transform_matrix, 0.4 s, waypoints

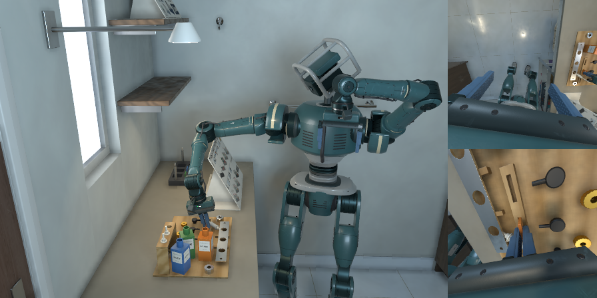R 374 -435 843, -8 22 -97, 27 -94 -23, 5. L 411 68 1261, 0 0 -100, 0 -100 0, 110. Base. Camera 1661 101 1683, -89 -31 -34, -33 94 -1
right matrix: 0.960 0.269 -0.075 0.374 0.279 -0.935 0.217 -0.435 -0.012 -0.229 -0.973 0.843; gripper: 0.005
left matrix: 1.000 0.002 0.001 0.411 0.002 -1.000 -0.001 0.068 0.001 0.001 -1.000 1.261; gripper: 0.110
base: 0.000 0.000 0.000

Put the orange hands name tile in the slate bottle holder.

right matrix: 0.960 0.270 -0.071 0.369 0.279 -0.937 0.211 -0.446 -0.010 -0.222 -0.975 0.872; gripper: 0.000
